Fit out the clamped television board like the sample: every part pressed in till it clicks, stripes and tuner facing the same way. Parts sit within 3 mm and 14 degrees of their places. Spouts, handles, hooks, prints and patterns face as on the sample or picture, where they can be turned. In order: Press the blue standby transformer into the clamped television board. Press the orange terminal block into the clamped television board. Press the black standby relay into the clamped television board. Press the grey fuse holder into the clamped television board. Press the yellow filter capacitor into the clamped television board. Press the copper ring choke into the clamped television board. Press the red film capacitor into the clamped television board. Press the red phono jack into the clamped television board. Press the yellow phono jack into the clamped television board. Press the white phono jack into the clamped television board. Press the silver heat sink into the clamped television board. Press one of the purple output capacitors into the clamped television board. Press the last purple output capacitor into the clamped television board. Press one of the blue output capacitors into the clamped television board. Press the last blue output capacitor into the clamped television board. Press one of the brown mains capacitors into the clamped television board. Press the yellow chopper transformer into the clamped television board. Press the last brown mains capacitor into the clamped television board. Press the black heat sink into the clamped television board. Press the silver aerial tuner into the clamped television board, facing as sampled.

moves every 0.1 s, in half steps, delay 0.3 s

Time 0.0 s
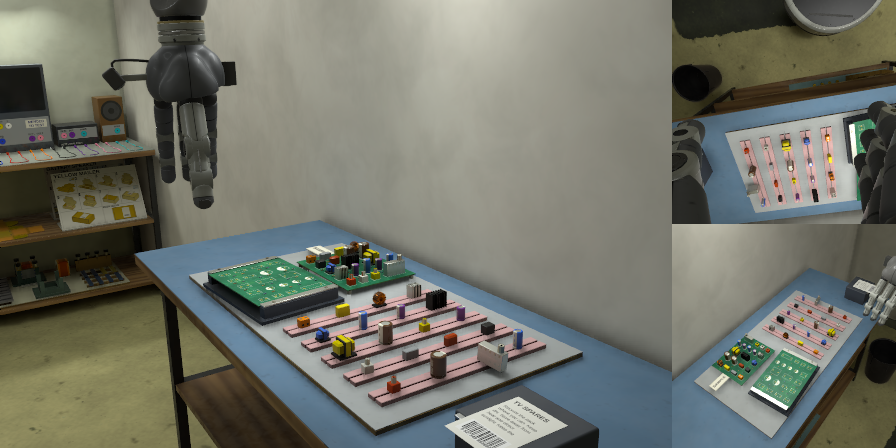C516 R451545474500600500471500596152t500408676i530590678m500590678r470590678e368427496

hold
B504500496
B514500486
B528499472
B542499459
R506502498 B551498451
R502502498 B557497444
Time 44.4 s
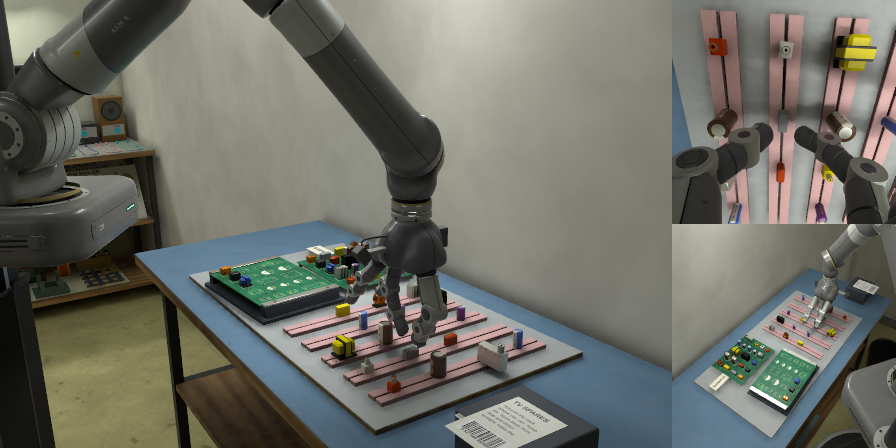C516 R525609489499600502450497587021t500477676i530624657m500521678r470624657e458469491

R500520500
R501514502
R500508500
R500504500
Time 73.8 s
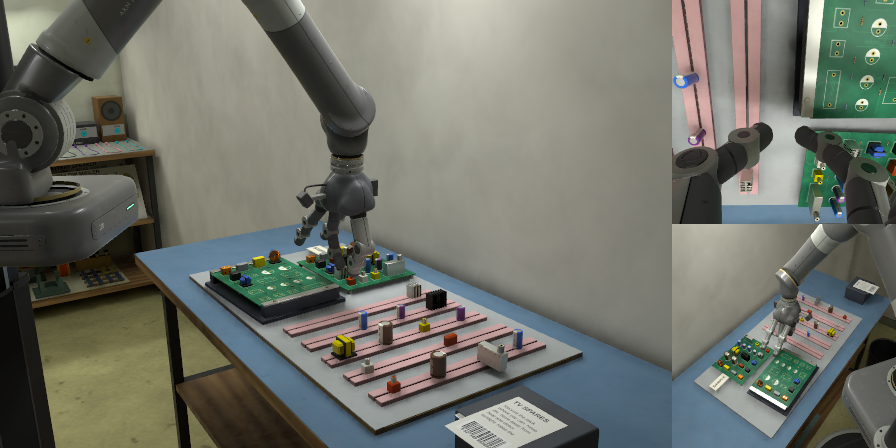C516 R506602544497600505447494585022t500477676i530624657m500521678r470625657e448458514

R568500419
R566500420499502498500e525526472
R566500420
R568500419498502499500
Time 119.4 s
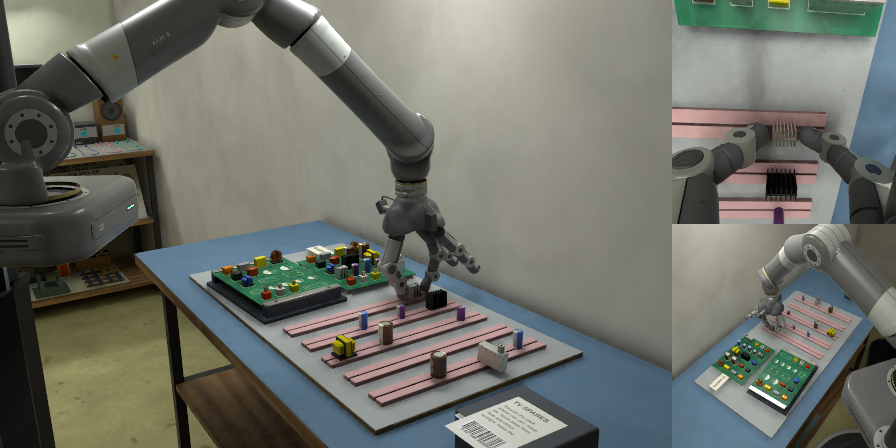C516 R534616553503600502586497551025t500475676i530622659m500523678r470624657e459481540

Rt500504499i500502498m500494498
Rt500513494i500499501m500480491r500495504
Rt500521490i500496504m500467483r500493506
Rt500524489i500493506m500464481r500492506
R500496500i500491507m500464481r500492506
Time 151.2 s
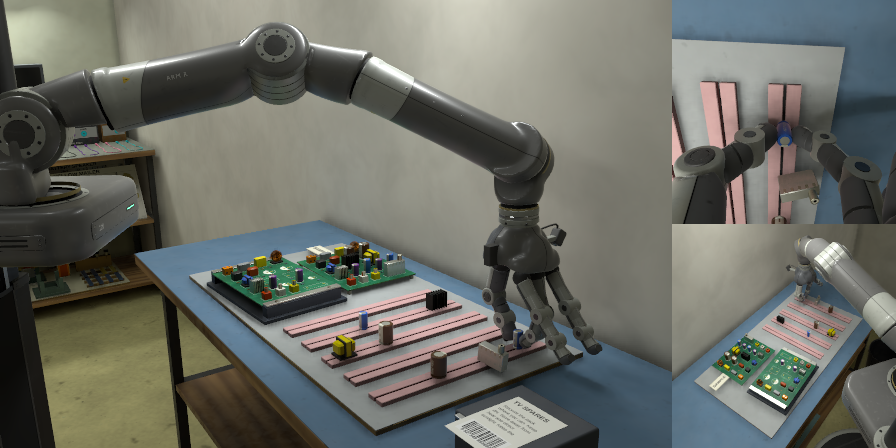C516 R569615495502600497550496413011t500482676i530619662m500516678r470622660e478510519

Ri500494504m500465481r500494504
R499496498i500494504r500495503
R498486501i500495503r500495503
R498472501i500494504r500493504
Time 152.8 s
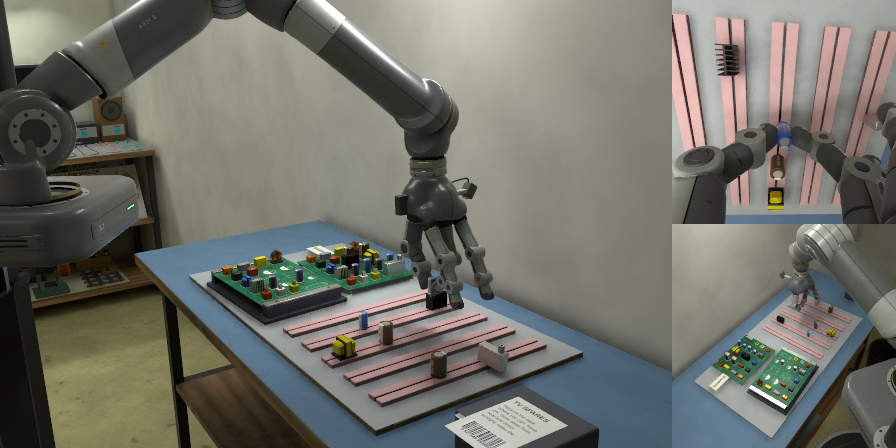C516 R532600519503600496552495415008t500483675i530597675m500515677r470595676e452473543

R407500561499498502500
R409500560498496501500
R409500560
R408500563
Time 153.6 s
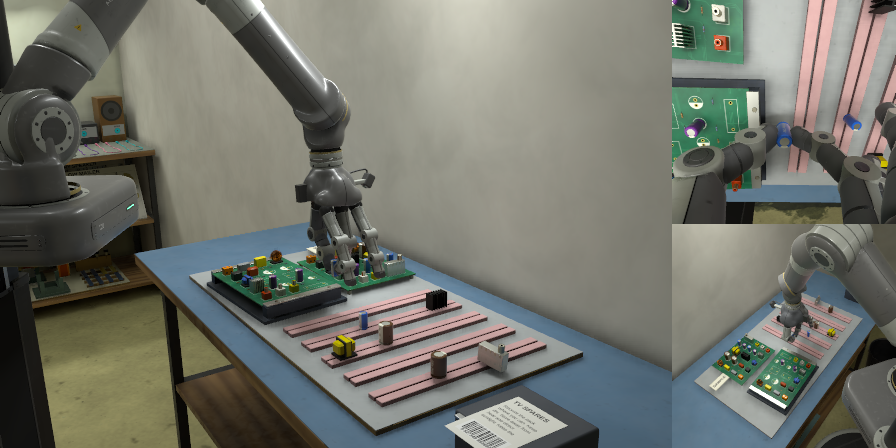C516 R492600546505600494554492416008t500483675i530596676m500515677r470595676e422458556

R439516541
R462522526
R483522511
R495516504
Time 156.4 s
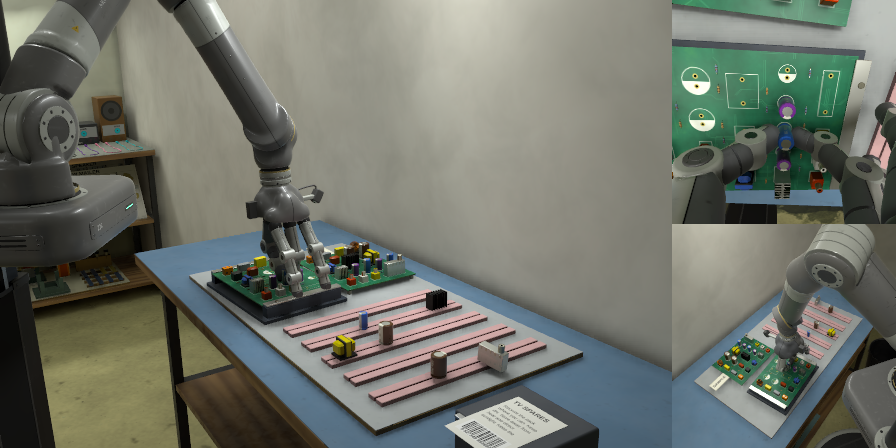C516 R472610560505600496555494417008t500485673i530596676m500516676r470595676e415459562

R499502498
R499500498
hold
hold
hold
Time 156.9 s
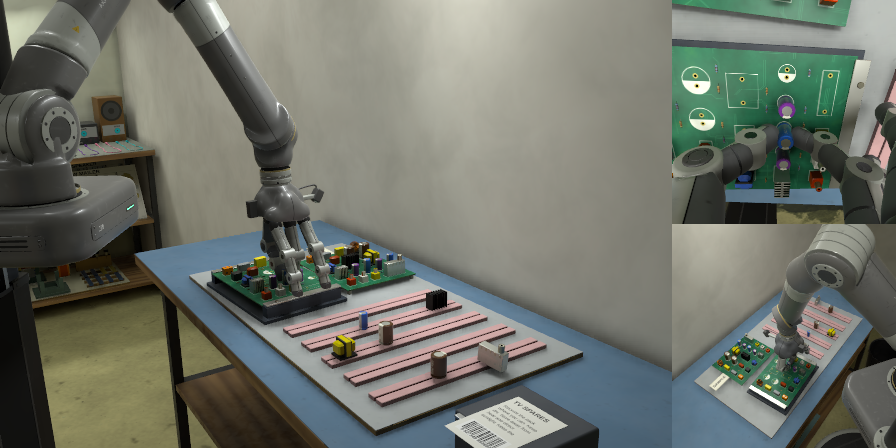C516 R472610559504600496555494417008t500484674i530596676m500515677r470595676e414459561

R499500498t500512495m500481492
Rt500501500m500499500
R499498498t500499500m500501500
Rt500498500m500502500
Rt500498499m500502499
R499496498
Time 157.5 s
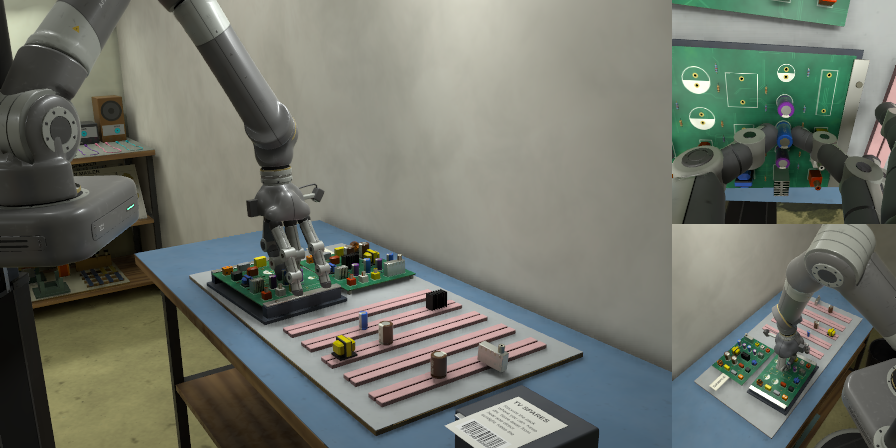C516 R472609559504600496555494417012t500482675i530596676m500517678r470595676e414458561

R500484500m500501500
R503468497
R513448486500504500500i500502499r500502499
R523436472500508500500t500499500i500507497m500501500r500507497
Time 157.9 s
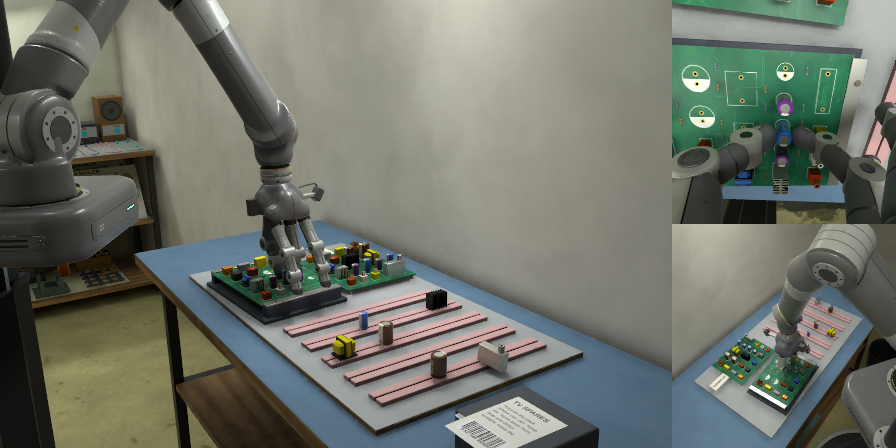C516 R472608559504600496555494417016t500480674i530596676m500518677r470595676e413457561

R542450452500512500500t500498501i500516491m500502501r500517491
R559472432501514502500i500518489r500520488
R569488423501516502500t500498501i500516489r500518488
R570496421501516502500i500513490m500501500r500513490
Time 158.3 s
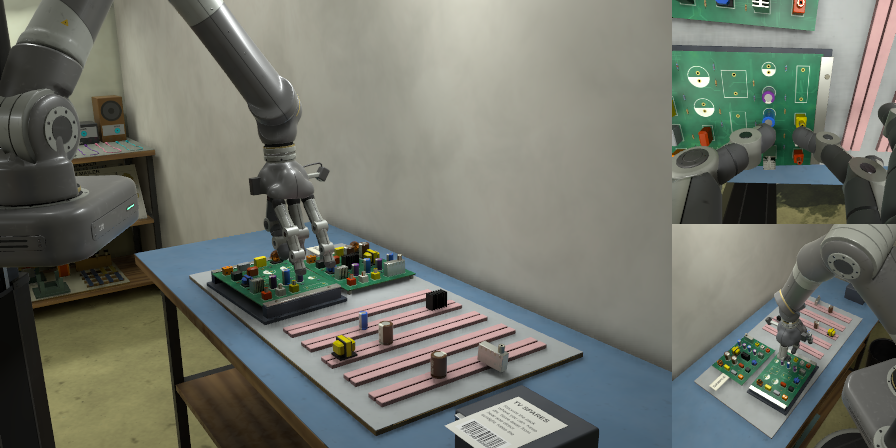C516 R477596553504600496551494414017t500479675i530603672m500519677r470603672e410452555

R568500421500516500500i500509493m500501500r500508494
R568502421500516500500i500506495r500505496
R567508422500516500500
R564518427500516500500
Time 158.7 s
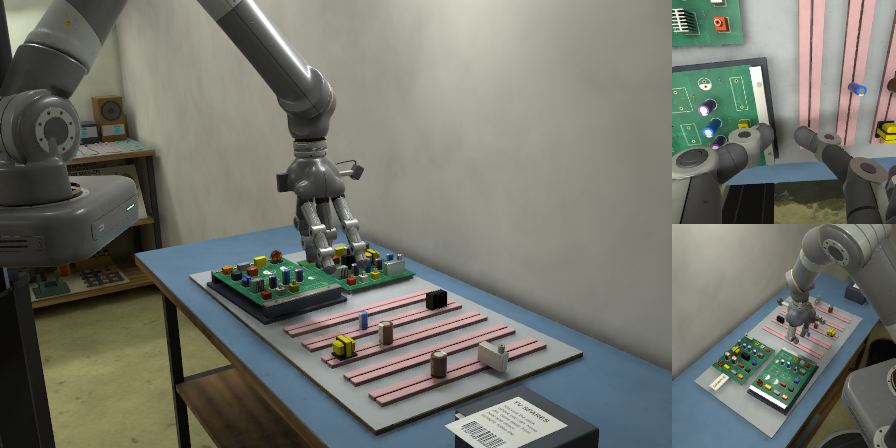C516 R493594536502600496540496408020t500477675i530622659m500521678r470622659e423455550

R548538444500514500500i500502498e563542496
R531554464500512500500e555544503
R514550483
R505534494
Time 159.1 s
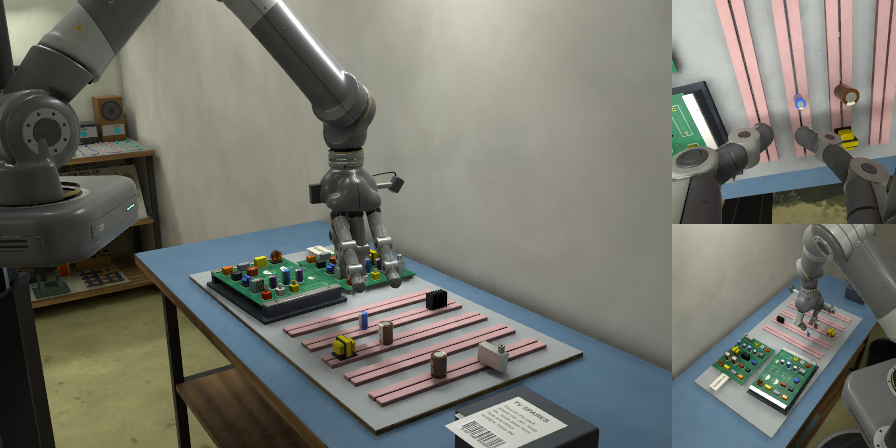C516 R506599520501600496529496404021t500477675i530622659m500521678r470625657e438462548

R500520500
R498512501
hold
hold
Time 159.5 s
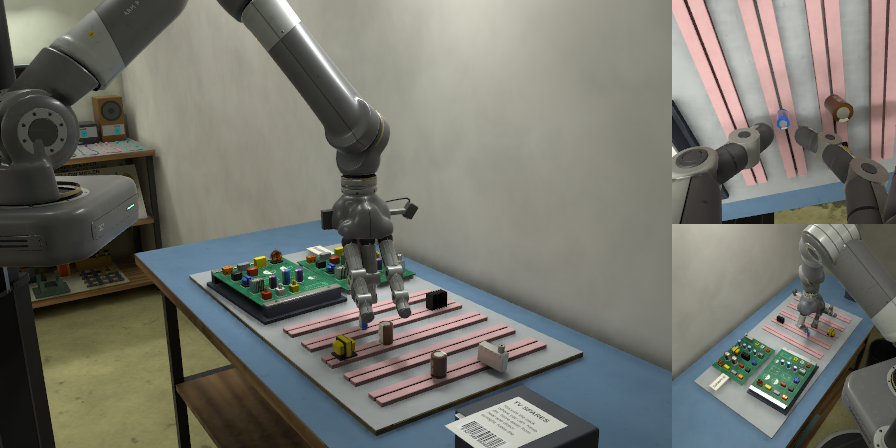C516 R508607518500600496526496404021t500477675i530622659m500521678r470625657e444468548

hold
R500510500
R500520500
R500526500
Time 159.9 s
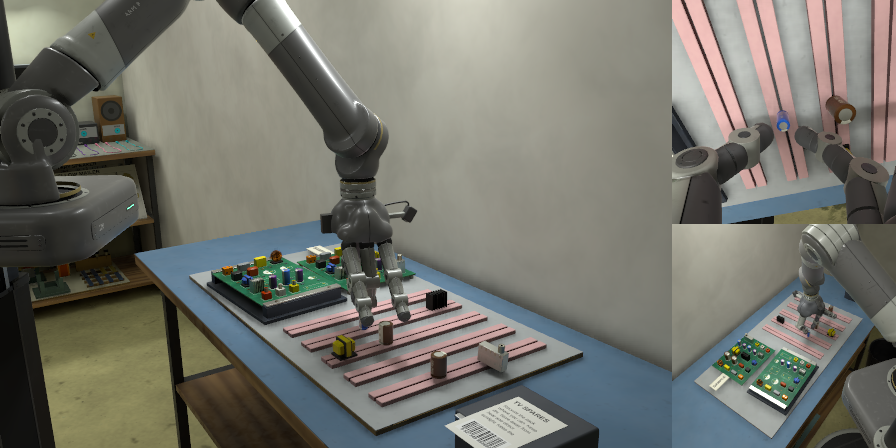C516 R508608518501600496526496404021t500477675i530622659m500521678r470625657e444468548

R500524500
R499520498
R500514500
R500508500
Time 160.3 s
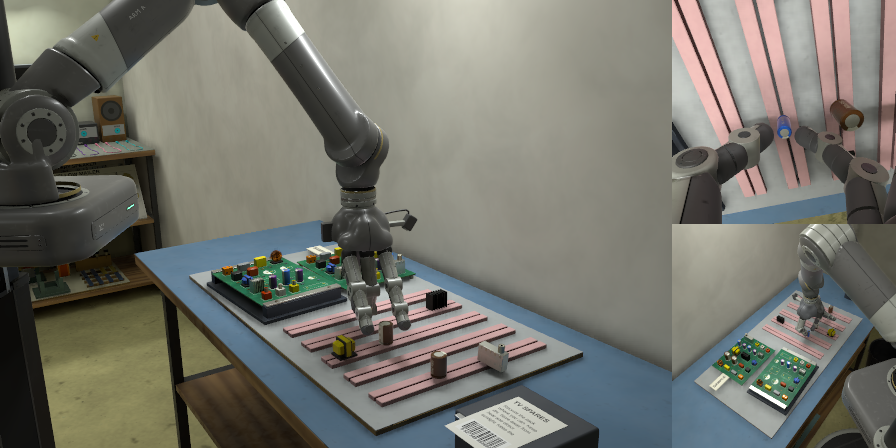C516 R508613518501600496526496404021t500477675i530622659m500521678r470625657e447471548

R500504500
hold
hold
hold
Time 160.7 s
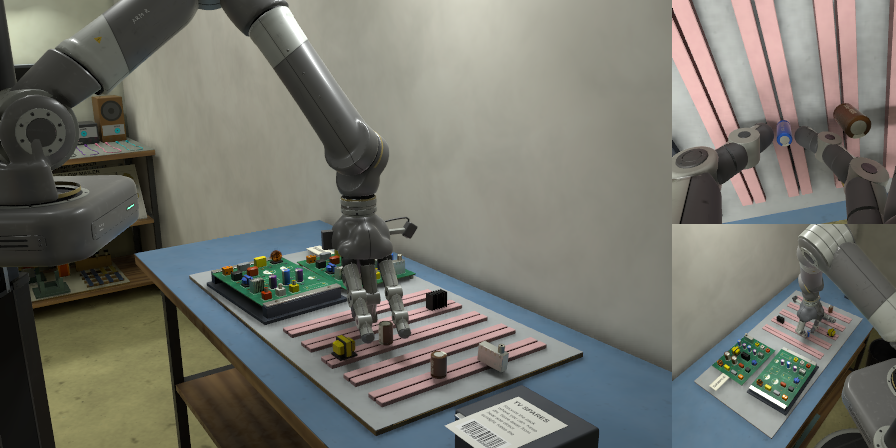C516 R508615518501600496526496404021t500477675i530622659m500521678r470625657e448472548

Rt500504500m500495500
hold
Rm500495500
Rt500504500m500495500
Rt500503499i500502498m500494498
Rt500511496i500499501m500482492r500497503
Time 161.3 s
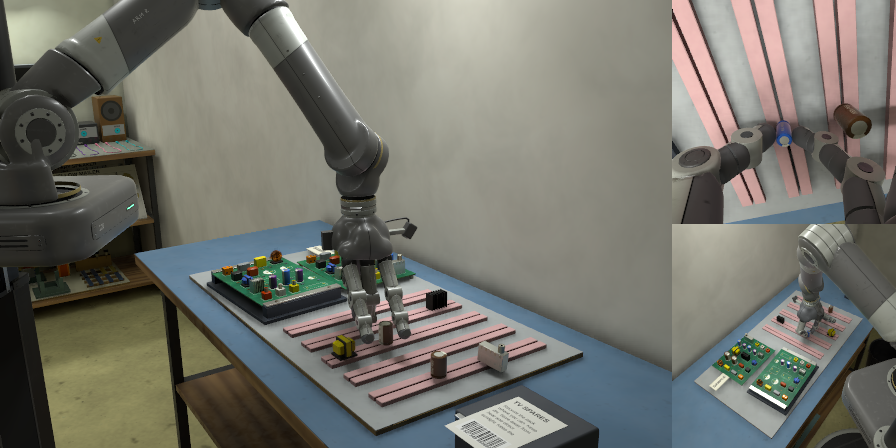C516 R508615518501600496526496404013t500481676i530622659m500517678r470625657e448472548

Rt500518492i500496504m500472485r500493506
Rt500520490i500493506m500469483r500491508
R500498500t500521490i500491506m500468483r500492506
R500496500i500492506r500492506
R500488500t500521491i500492505m500467483r500494504
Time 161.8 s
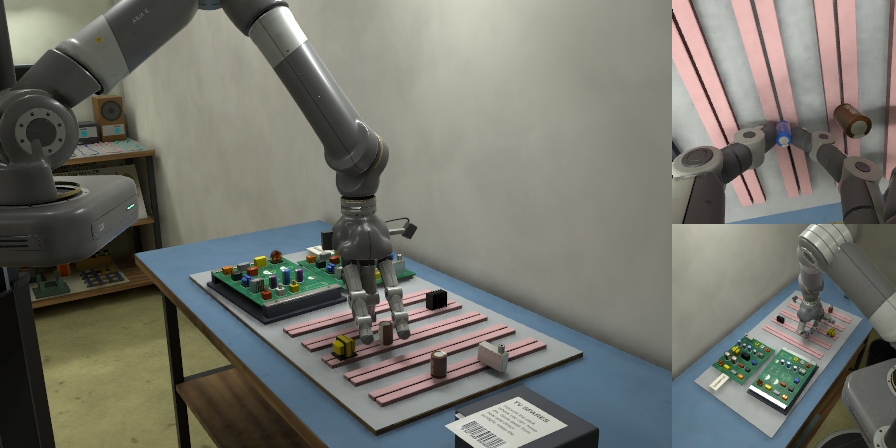C516 R508615518501600496526496404009t500483675i530618663m500515677r470619662e448472548

R500474500i500492505r500498501
R493454512
R484434532i500494504m500467482r500503498
R473436556498498499500t500522490i500495503m500465481
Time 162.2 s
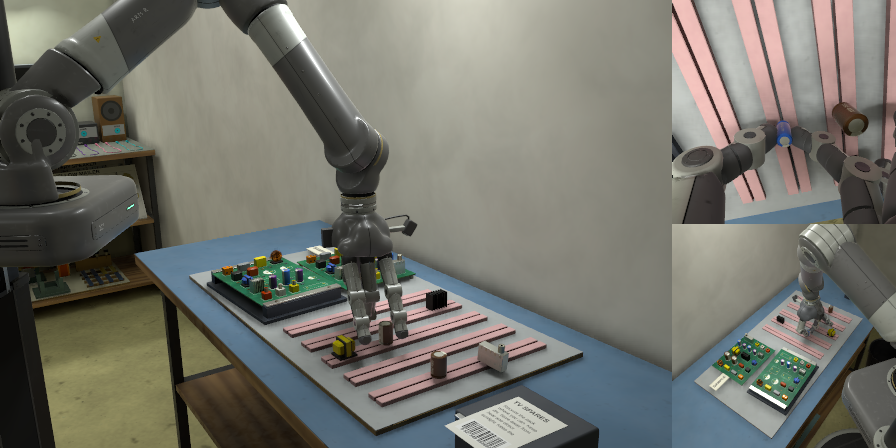C516 R508612518501600496526496404008t500483675i530607670m500515677r470605672e446470548

R461460580498496499500r500504497
R455484595498496501500i500499500
R454496599498496501500i500499500
R452500600498496501500e441504549
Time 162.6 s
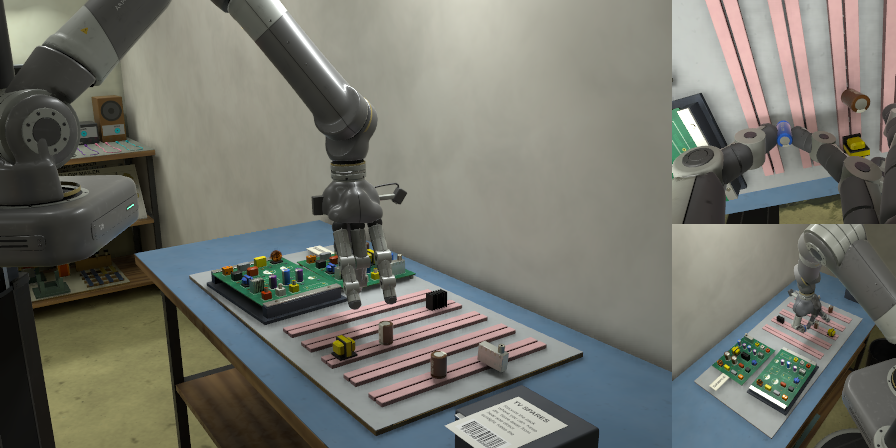C516 R502600530502600496527495404008t500483675i530601674m500515677r470604673e433462552

R450500600498496501500i500497501
R454504597498496501500
R459510587498496501500i500496501
R467516566
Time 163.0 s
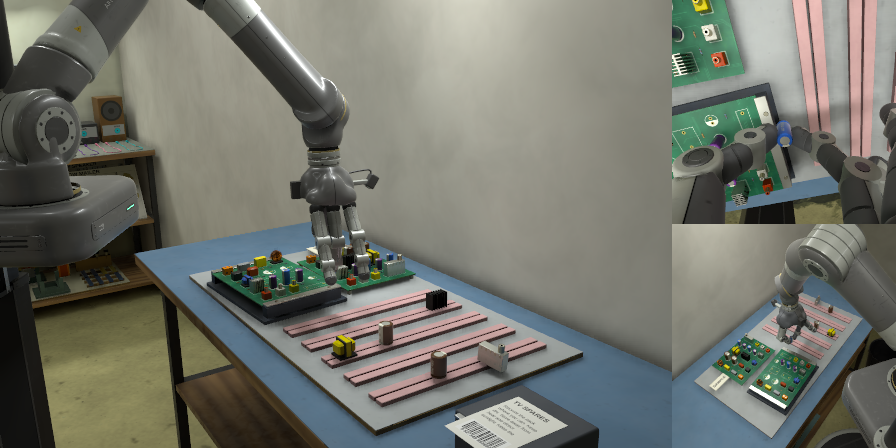C516 R492600552502600494530494405008t500483675i530599675m500515677r470602674e420462562

R481522541
R491522519
R497516505
R500508500
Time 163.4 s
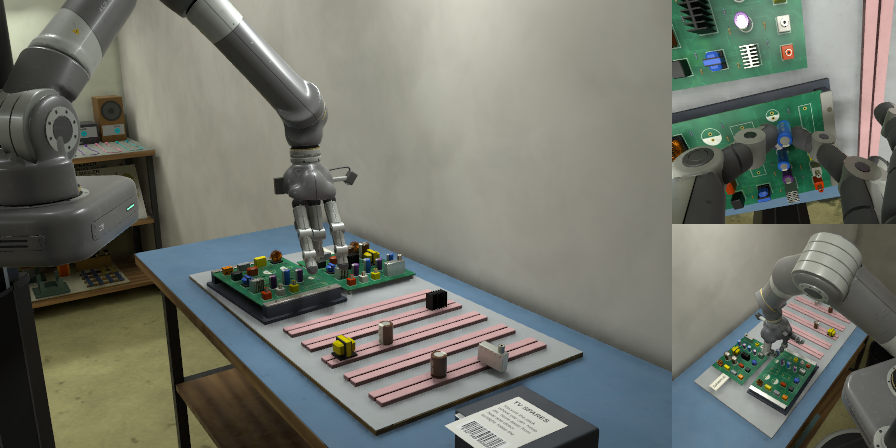C516 R485603567502600493532492406008t500483675i530595676m500515677r470602674e413465569

hold
hold
hold
R499508498502500499500
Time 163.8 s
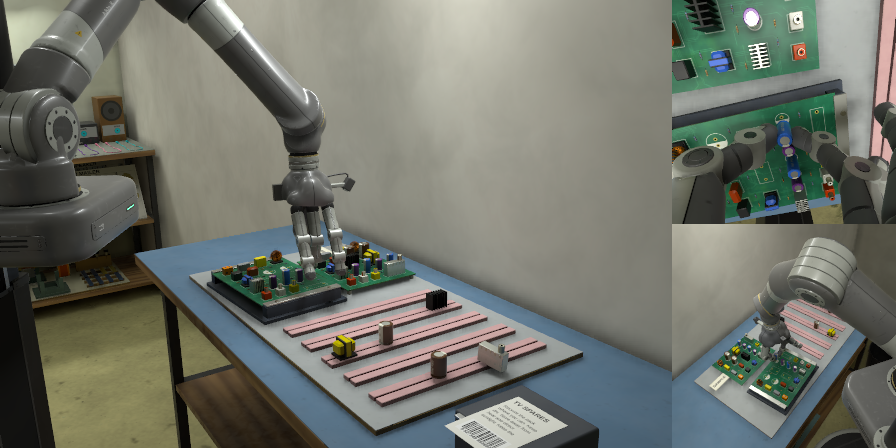C516 R484605568502600493532493405008t500483675i530595676m500515677r470602674e413466570

R499516498504502501500
R499514498
R500508500
R500506500
R500506500
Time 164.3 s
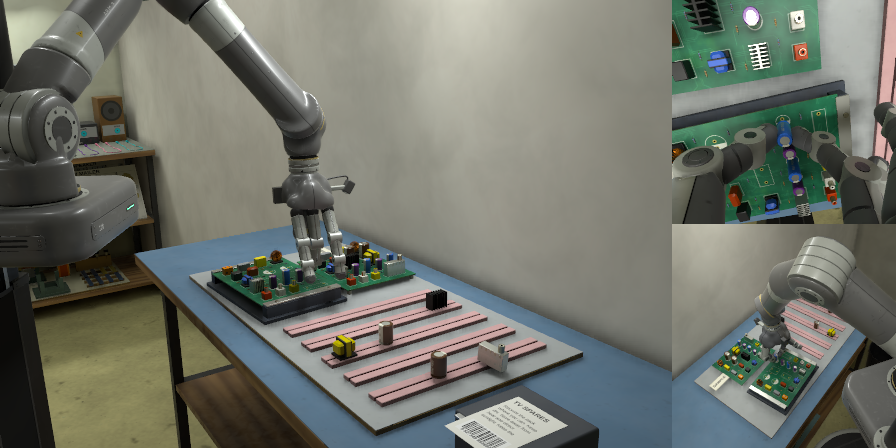C516 R484607567502600495531495405008t500483675i530595676m500515677r470602674e416466569

hold
hold
hold
R499508498
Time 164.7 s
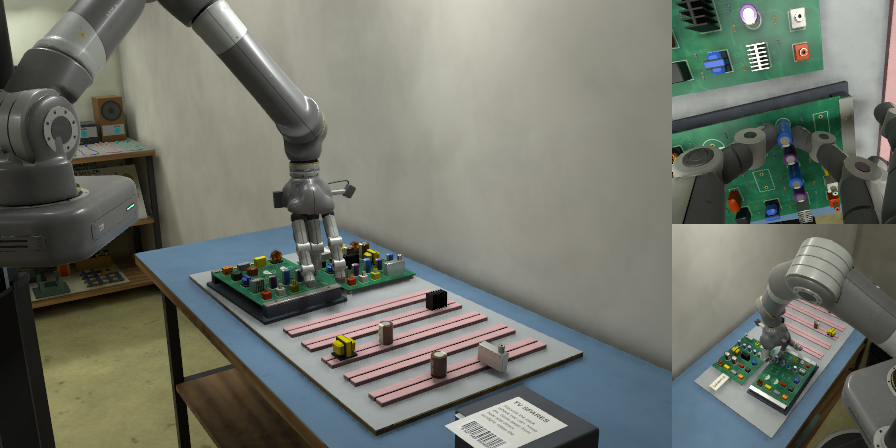C516 R484609567502600495531495405008t500483675i530595676m500515677r470602674e416467570

R499518498
R498524499
R498530499500500500500
R498532499
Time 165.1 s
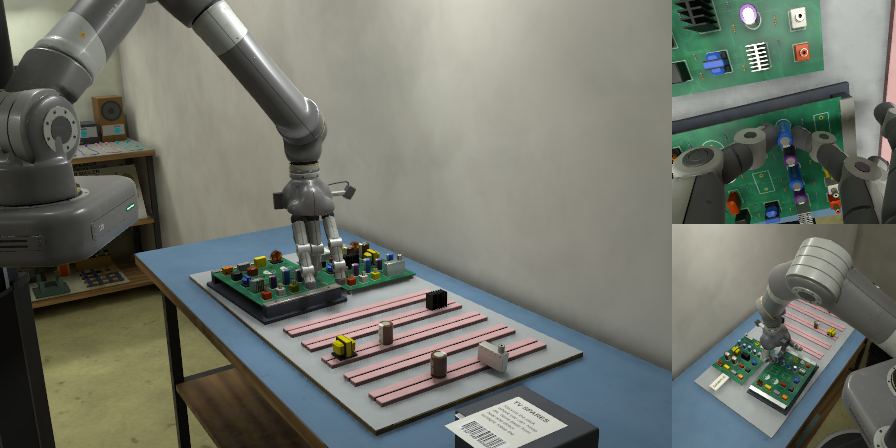C516 R484609567502600495531495405008t500484674i530595676m500515677r470602674e417467570

R498532499
R499532498
R499528498
R499514498
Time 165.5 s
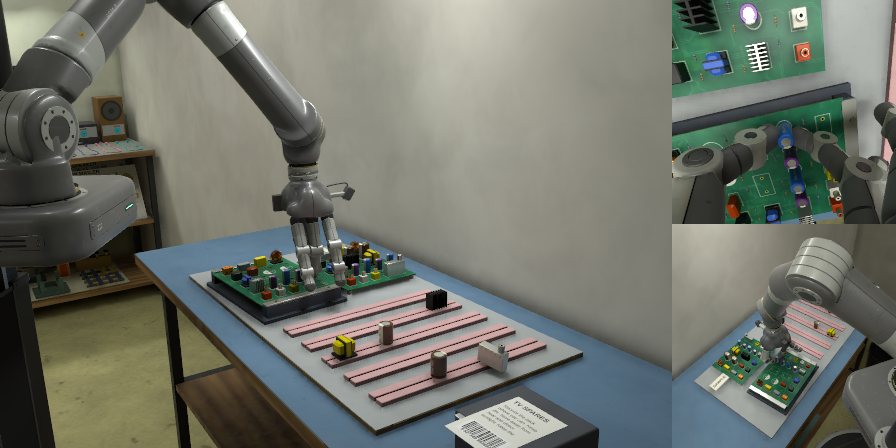C516 R484610568503600496531495405008t500485673i530595676m500516676r470602674e417467570

R499502498
R501500498
hold
hold
hold
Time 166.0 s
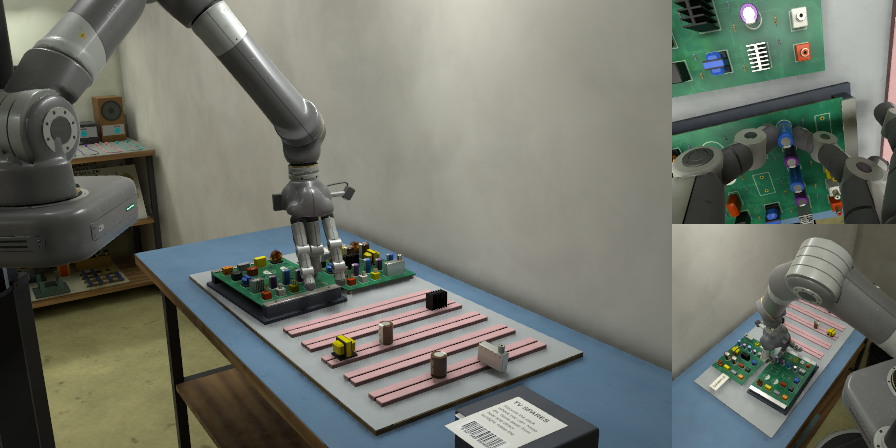C516 R484610567502600495531495405008t500484674i530595676m500515677r470602674e416467570

R500500500t500511496m500482493r500503498
Rt500501500m500499500r500501500
R500498500t500499500m500501500
Rt500497500m500502500r500501499
R501500498t500497499m500503499
R501496498t500492500i500508496m500508500r500507496
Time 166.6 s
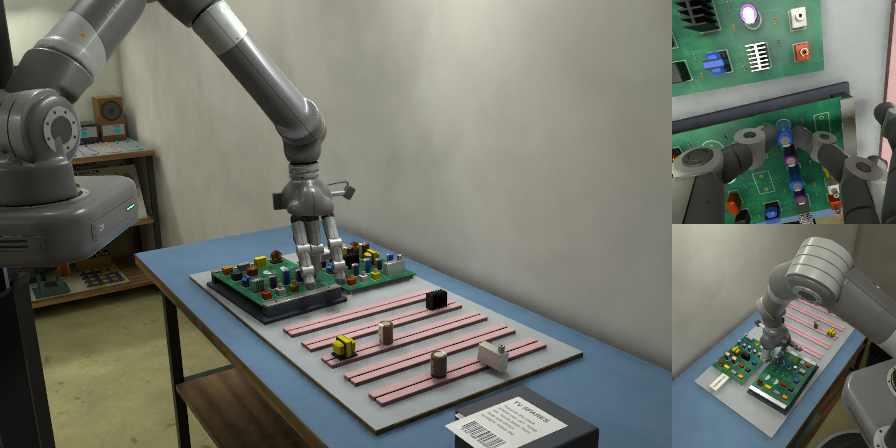C516 R484609567502600495531495405012t500482675i530595676m500517678r470601674e416467570

R499484498t500490500i500516492m500509500r500515490
R501468496t500492501i500521488r500517488
R511450480500504500500t500496501i500519488r500514489
R522442460500508500500i500513490m500501501
